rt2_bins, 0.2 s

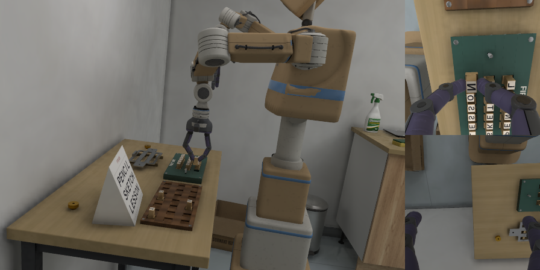R 354 -206 307, 0 0 -100, 0 100 0, 126, tips 0 -74 146, 0 74 147. L 345 198 79, 0 0 -100, 100 8 0, 9, tips 0 12 146, 0 -14 147. Base. Camera 170 1370 443, 13 -96 -23, -98 -16 11

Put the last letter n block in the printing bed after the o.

0 128 127 128 128 128 128 0 128 128 128 128 128 128 127 116 115 128 128 128 255 128 128 128 128 128 128 128 128 128
